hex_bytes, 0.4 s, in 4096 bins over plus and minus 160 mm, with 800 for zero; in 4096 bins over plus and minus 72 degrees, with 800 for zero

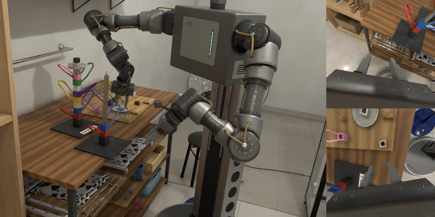R -172 578 1569, -8 97 23, 100 9 -3, 37. L -14 554 1137, -66 75 5, 12 3 99, 50. Base. Camera 703, 3 35 94, 100 -8 0

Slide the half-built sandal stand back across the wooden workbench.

800800800800800800A979E9AFBAE07D48048538BA802800801
